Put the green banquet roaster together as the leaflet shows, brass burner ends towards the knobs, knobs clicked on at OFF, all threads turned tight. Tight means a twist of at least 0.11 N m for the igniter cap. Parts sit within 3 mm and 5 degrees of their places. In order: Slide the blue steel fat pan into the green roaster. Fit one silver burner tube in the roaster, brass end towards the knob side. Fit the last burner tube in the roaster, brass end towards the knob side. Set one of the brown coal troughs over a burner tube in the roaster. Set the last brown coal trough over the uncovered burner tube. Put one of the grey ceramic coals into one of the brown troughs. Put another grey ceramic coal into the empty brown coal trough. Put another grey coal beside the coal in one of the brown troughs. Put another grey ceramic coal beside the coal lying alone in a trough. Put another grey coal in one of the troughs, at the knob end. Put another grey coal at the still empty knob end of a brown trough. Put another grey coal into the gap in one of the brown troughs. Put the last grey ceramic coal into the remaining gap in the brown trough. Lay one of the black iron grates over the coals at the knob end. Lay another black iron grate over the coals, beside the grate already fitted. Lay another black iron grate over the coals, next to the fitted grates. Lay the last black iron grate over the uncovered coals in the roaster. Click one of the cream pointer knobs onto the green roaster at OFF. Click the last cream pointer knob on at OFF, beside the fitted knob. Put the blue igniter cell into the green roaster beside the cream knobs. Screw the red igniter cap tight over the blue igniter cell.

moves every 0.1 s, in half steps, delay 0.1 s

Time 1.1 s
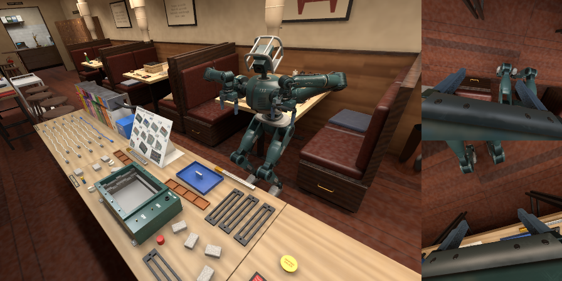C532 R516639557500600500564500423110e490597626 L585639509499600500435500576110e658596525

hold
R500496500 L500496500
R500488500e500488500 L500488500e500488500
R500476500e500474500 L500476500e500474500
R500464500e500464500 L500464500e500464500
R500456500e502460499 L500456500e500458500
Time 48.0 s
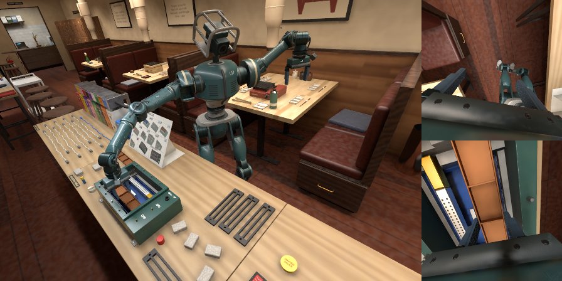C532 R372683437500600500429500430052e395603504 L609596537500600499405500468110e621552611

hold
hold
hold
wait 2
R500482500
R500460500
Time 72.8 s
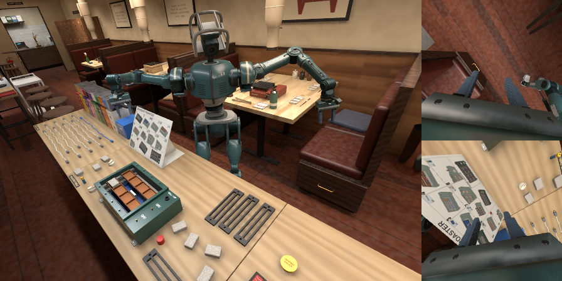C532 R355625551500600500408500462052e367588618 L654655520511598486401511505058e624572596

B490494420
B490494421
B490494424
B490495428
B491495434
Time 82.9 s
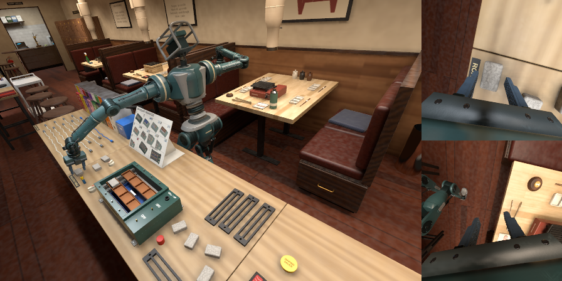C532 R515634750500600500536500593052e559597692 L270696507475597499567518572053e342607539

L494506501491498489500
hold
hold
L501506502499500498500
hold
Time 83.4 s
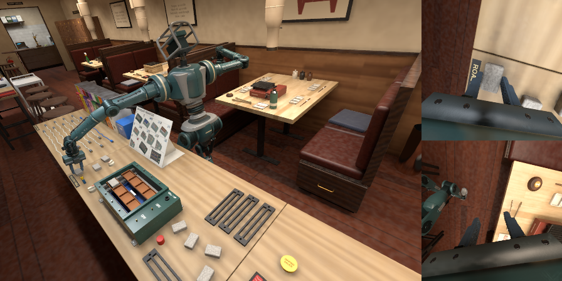C532 R515634750500600500536500593052e559597692 L269696507480598494567518572040e339610543

hold
L501488502
L503470501500496500500
L512456500500476500500
Re499500498 L523454500500458500500e545462451
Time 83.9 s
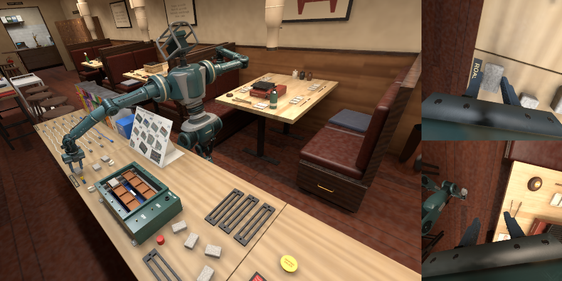C532 R515634750500600500536499593052e559597692 L270693507481598493565518574040e341607540

Re499500498 L532460499500438500500e542458457
L546470498500420500500
L552474501500410500500
L555472501500406500500
L557472500501402497500
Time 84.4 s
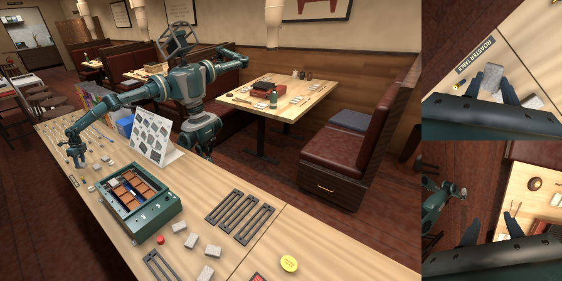C532 R515634750500600500536499593052e559597692 L281684507488598483504518598040e353597529

L558472502502402499500
L559472503500402500500
L559470503500402500500
L557470505502402499500
L557472505502404499500
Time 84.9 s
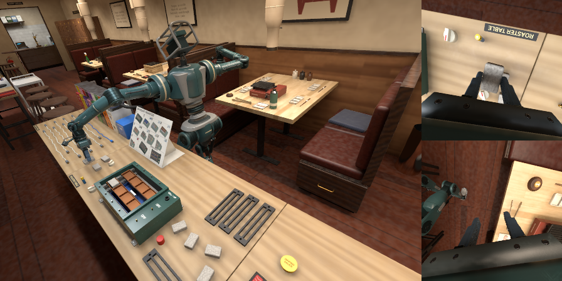C532 R515634750500600500536499593052e559597692 L296676508505598480425517564040e359588526

L555472506499404498500
L555470506499404498500
L552472508502408499500
L548474505502414499500
L536480506500434500500
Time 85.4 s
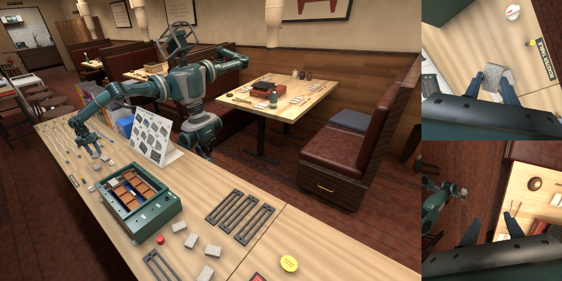C532 R515634750500600500536499593052e559597692 L311668510518598492403517483040e366580524

L524486504500456500500
L514492503500474500500
L507496500500486500500
hold
hold
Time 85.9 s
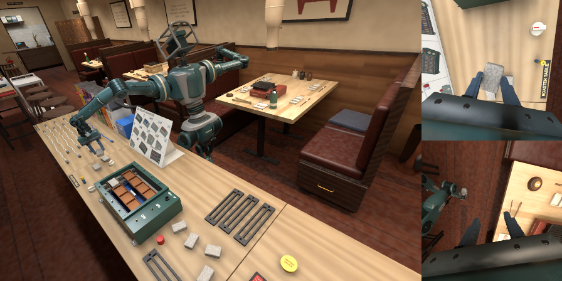C532 R515634750500600500536500593052e559597692 L316665510519598498413516454040e370576523

hold
B498499507
B494498521
B489496538
B485493553
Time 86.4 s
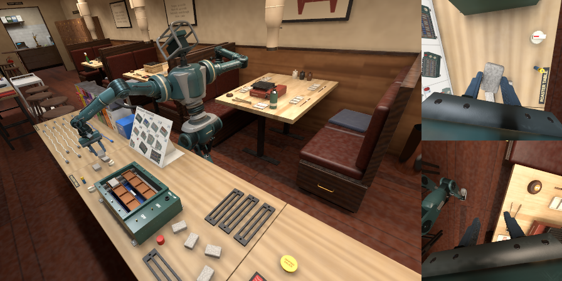C532 R511634752500600500532500595052e558597694 L322665504520598499415517451040e374576521

B482492562
B482492564
B483493560
B486494550
B490496535
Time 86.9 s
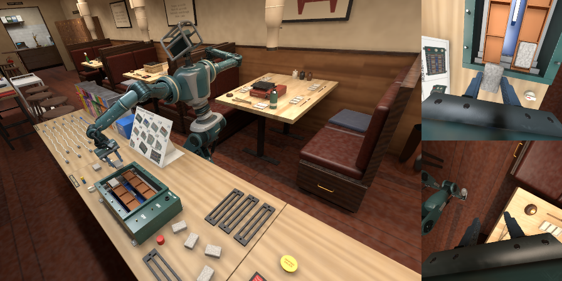C532 R490634758500600500510500599052e548597712 L360665474519598504428516433040e406576503

B496498517
hold
hold
hold
hold
